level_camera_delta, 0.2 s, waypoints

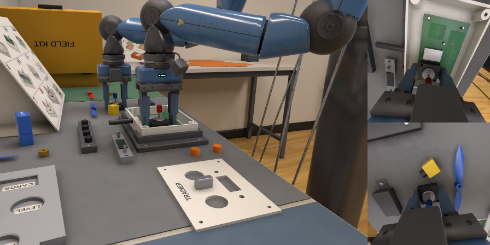R -207 222 878, 0 100 0, -93 0 -36, 43. L -51 197 635, 1 100 0, 93 -1 37, 54. Base. Camera 238, 1 30 95, 100 -3 0

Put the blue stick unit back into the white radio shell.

R500496500500500500490 L500496500500500500500 B500500500
